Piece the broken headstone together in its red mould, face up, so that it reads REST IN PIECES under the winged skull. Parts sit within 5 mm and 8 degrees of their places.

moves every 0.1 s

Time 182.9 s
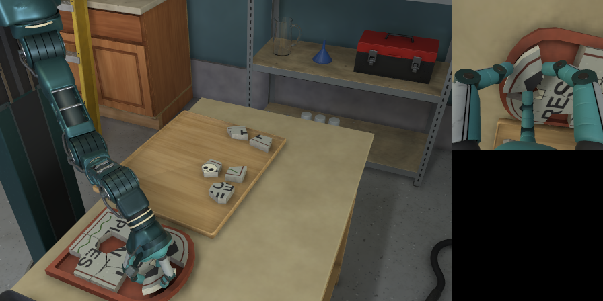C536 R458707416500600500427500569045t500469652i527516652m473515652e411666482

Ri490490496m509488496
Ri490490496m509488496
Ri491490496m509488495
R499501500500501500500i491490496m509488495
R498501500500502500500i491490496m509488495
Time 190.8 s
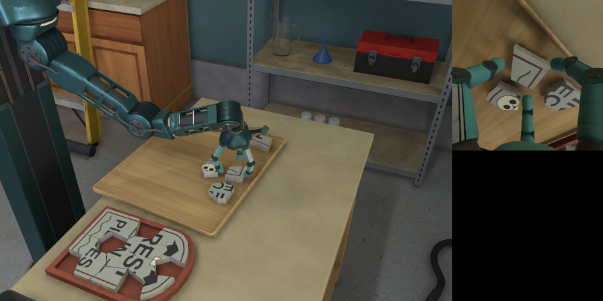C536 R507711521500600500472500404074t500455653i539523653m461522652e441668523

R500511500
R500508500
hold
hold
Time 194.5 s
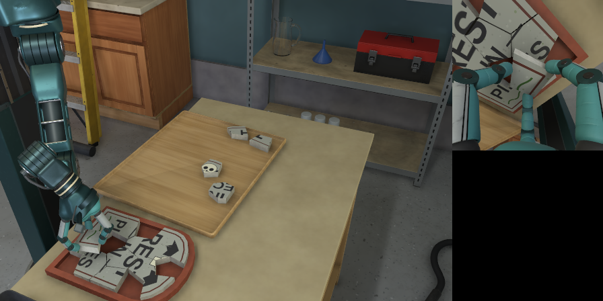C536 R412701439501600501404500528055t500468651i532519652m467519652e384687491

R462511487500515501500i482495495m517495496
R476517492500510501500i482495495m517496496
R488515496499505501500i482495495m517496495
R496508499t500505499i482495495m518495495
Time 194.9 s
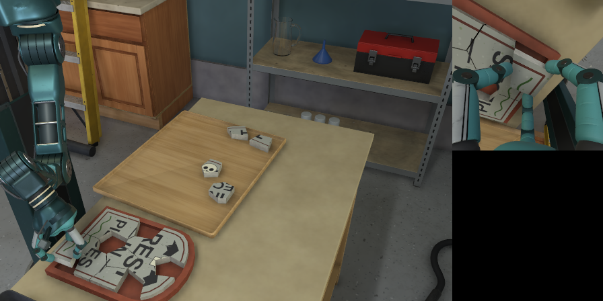C536 R400707435500600501410500543055t500468651i532519652m467519652e379690493

Ri482495495m518495495
R500500500500500500500i482495495m517496495
Ri482495495m517496495
Ri482496495m517496495
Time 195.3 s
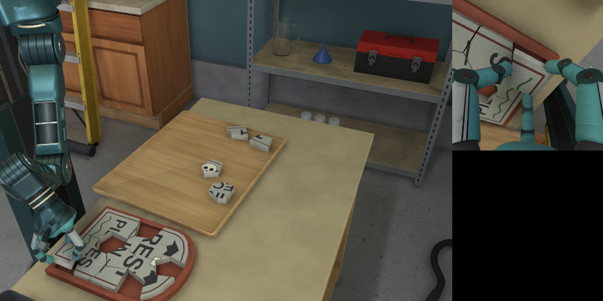C536 R400707435500600500410500543055t500467652i532519652m467519652e378690494

R502500499i482496495m517496495
R503501498500499501500i482496495m517496495
R503502498i482496495m517496496
R502503499i482496495m517496496
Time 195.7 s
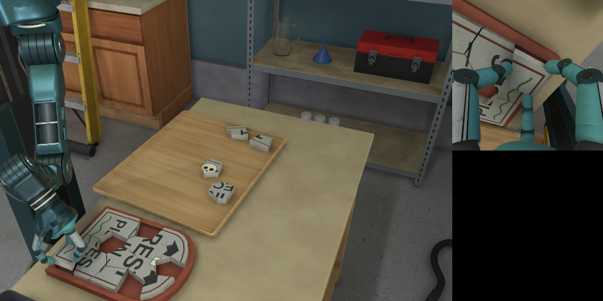C536 R401708434499600500409499542055t500467652i532519652m467519652e379690494

R501504499i482496495m517497496
R500505500t500505499i482496495m518496495
R500507500i482496495m518496495
R499507500501500499500i482496495m518496495
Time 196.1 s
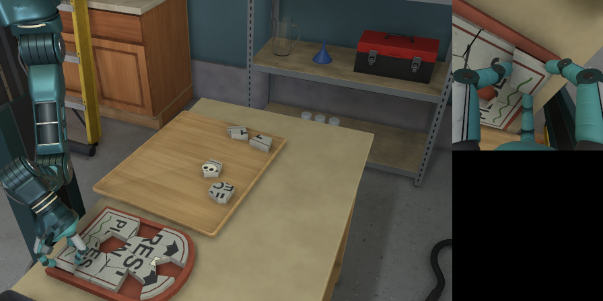C536 R401710434499600500409499542055t500467652i532519652m467519652e379690494

R499505500502500496500i482496495m518497495
R499503500502500496500t500504498i482496495m518497495
R500503500i482496495m518497496
Ri482496495m517497496
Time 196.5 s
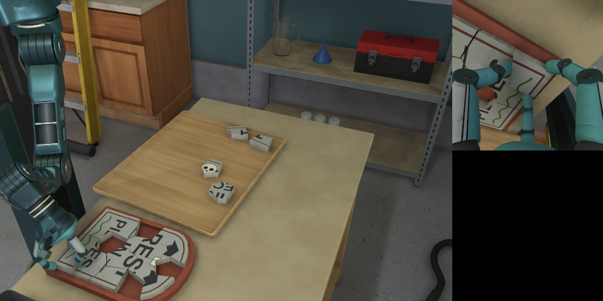C536 R401712434503600503409502542055t500467652i532519652m467519652e378691495

Rt500504499i482497495m517497495
Ri482497495m517497495
Ri482497495m517497496
Ri482497495m517497496
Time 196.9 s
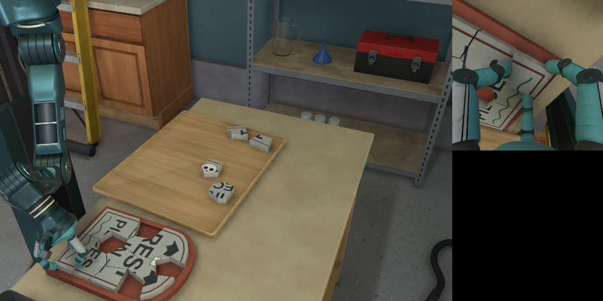C536 R401712434503600503409502542056t500467652i532519652m467519652e378691495

R500501501t500502500i491498498m509498499
Rt500500499i499500500m501500500
Rt500499500i501500500m499500500
Rt500498500i501500500m498501500
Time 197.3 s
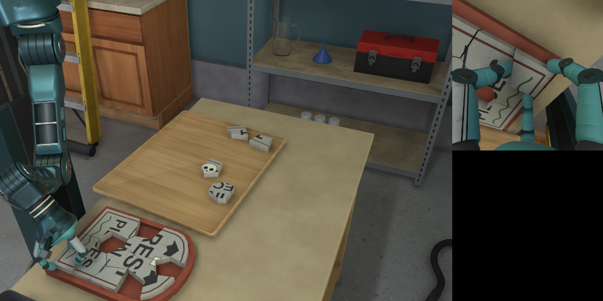C536 R401712434503600503409502542058t500466651i534520653m466519652e378691495

R500501500t500497500i501500499m498501500
Rt500496500i501501499m497502500
R500501500t500491501i504502500m493504501
Rt500490501i503502500m492505501
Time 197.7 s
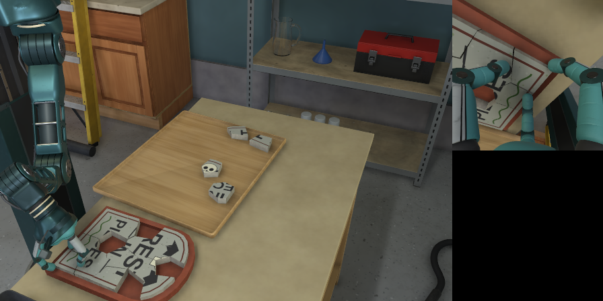C536 R401712434503600503409502542066t500460652i537521652m464521651e378691495

Rt500490501m492505501
Rt500493501m493504501
hold
Rm495503501
Rt500499500
Rt500501500
Rm497502501
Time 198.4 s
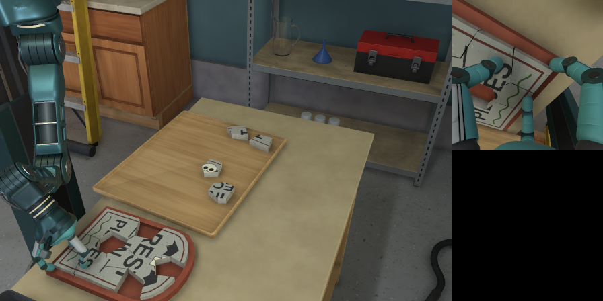C536 R401712434503600503409502542076t500452653i538522652m458524652e378691495

Rt500502500
Rt500501500i499500500m498501501
R504491501500499500500t500505499i498499500m504498500
R510476502500496500500t500504500
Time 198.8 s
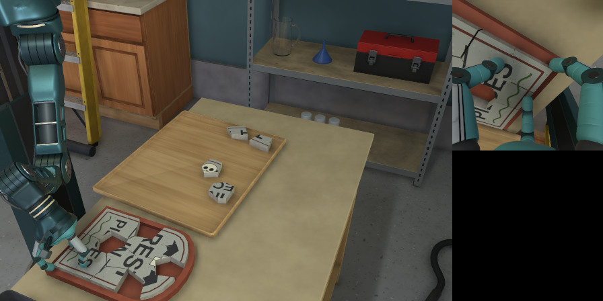C536 R402711434503600503409501542074t500455653i538522652m458524653e378690494

R528469504499489500500
R547473507499482500500t500501500i498499500
R561484513499477501500t500505499i493496499m506497499
R566493517499476501500t500501500i500500501m502499500
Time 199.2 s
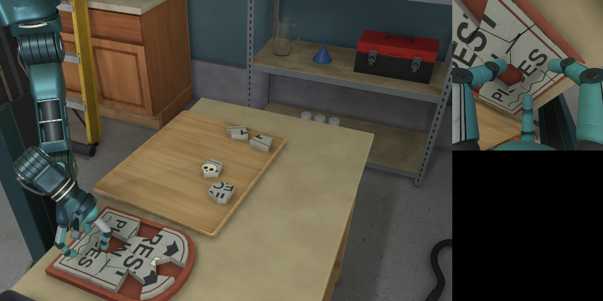C536 R419700437502600502402501520066t500459652i535520652m463521652e387685489

R567498523499475500500t500499500i502501500
R565499526499475500500
R563500530498476500500
R561500534499476500500
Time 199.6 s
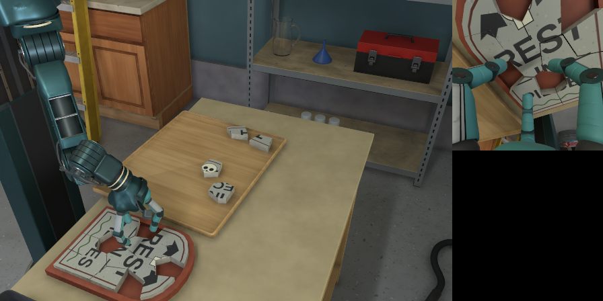C536 R446700447500600501401500484067t500458652i536521652m464521652e403681491

R558500538499476499500
R557500541500476499500
R554500545500476499500
R551499548500476500500
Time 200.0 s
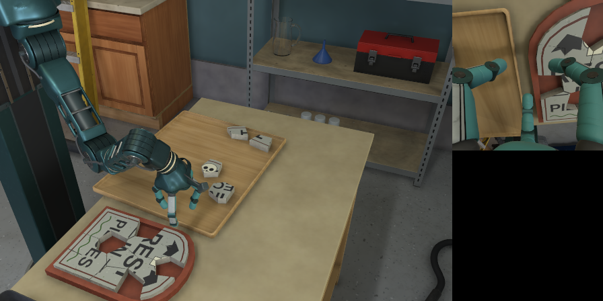C536 R470700464500600500413500451067t500458652i536521652m464521652e417677497

R547499550500477500500
R545499553501477499500
R542500556501477499500
R539500558500477499500
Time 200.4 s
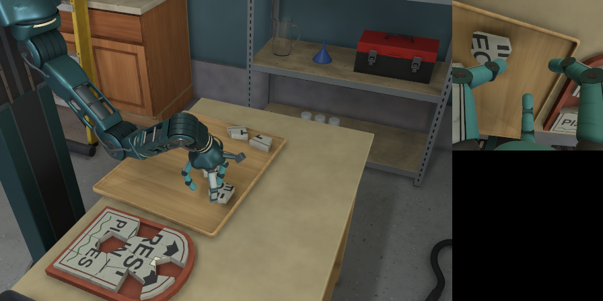C536 R489700486500600500434500425067t500458652i536521652m464521652e429673505

R535499560500477499500
R532499562500478500500
R528500564501478500500
R525500565501478499500
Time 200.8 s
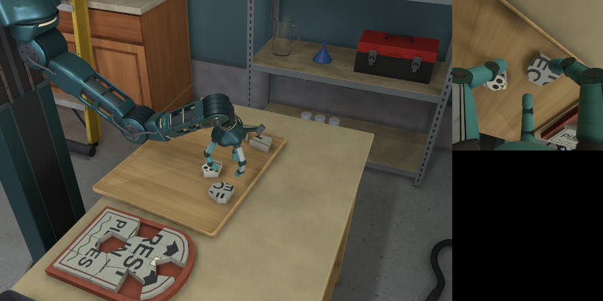C536 R503700513499600500462500407067t500458652i536521652m464521652e440667518

R520500566500478499500
R517499567500478499500
R513499568500478500500
R510499569501479500500
